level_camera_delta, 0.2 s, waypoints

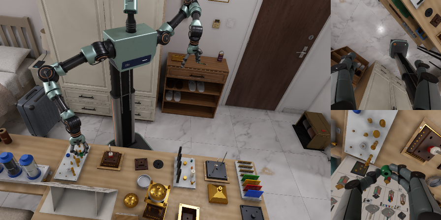R -428 1190 847, 8 98 -17, 90 0 44, 17, tips 0 -18 146, 12 15 146, -12 17 147. L 251 796 1385, 0 100 0, -81 0 -59, 126, tips 0 75 145, 12 -74 147, -12 -74 147. Base. Camera 1377, 6 67 74, 100 -9 0

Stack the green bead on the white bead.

R547483513500500499486t500509497i500495498m500492497 L500500500500500500500 B500500500
